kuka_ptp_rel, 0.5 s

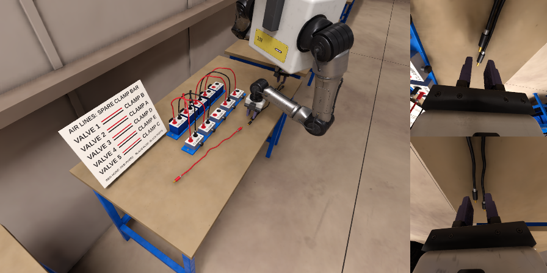R joints -35 49 -104 111 -41 -73 -98, -296 -225 68, -10 2 -100, 55 -83 -7, 26. L joints -15 10 -70 117 -15 -100 100, 81 -32 62, 8 -1 -100, -54 84 -5, 26. Torso joints 550. Base. Camera 772 719 885, -33 -62 -71, -89 46 1

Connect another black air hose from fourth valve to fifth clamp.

R: PTP_REL {A1 -1.35, A2 -3.10, A3 1.41, A4 -3.59, A5 0.64, A6 -2.09, A7 2.33}
L: PTP_REL {A1 0.44, A2 -0.35, A3 -0.80, A4 -1.31, A5 -1.46, A6 -1.78, A7 -0.89}
